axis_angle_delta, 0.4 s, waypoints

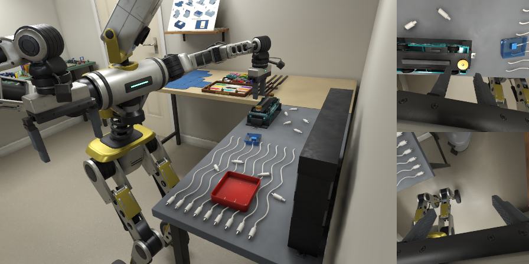R 297 -338 258, 0 0 -100, 0 -100 0, 110. L 344 440 144, 0 0 -100, -6 -100 0, 44. Base. Camera 825 -531 510, -59 68 -45, 78 63 -7

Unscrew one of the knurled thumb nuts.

right position: 0.0 0.0 0.0
left position: 0.3 0.0 -5.2; rotation: -0.14 -0.10 -0.99 2.7; gripper: 3.4
base: 0.0 0.0 0.0
